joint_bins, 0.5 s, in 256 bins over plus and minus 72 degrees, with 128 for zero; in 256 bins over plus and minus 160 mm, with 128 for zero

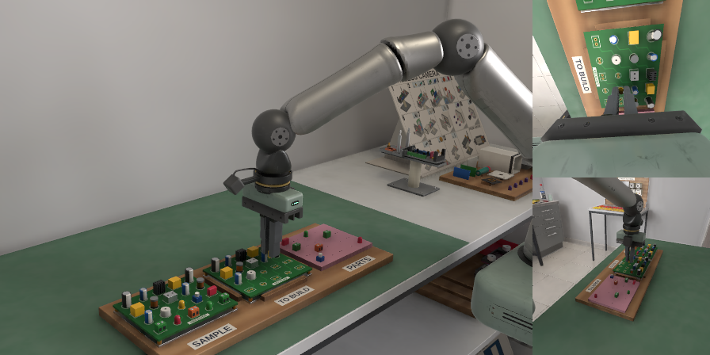R joints -46 41 14 79 -11 61 -28, 388 496 924, 0 -1 -100, 100 0 0, 8. Torso joints 478. Camera -306 1200 1397, 67 -67 -32, -70 -72 3

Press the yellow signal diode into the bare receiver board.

125 133 128 123 127 128 130 1 128
